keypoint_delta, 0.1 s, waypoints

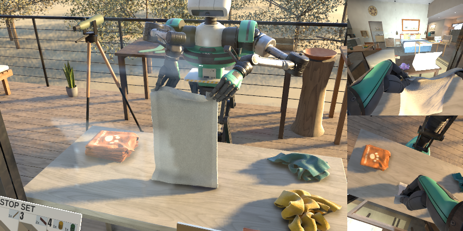R -83 514 1281, -51 68 -52, 29 71 64, 0, tips 16 40 124, 22 51 126, 3 49 126, -13 47 122, -27 47 109. L 140 520 1214, -68 73 -11, 16 29 94, 0, tips 18 -46 123, 22 -56 127, 3 -46 125, -12 -47 122, -27 -47 109. Base. Camera 1733, -2 45 89, 100 4 0

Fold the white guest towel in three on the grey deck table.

R510536525500509509500507511t505539477i496476488m502487492r500500500l500500499 L508527520505505520503507520t503467478i496531486m503510494r500500500l500499500 B500501500
